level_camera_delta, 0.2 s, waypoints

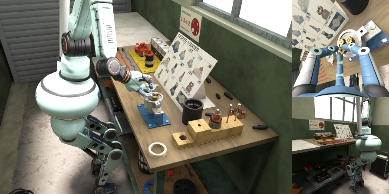R 17 587 953, 64 65 41, -56 76 -34, 15, tips 0 -14 144, 15 6 146, -15 6 146. Base. Camera 1509, 0 55 84, 100 0 0

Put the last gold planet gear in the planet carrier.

R502514501500500500486t500500501i495499498m506499497 B500500500
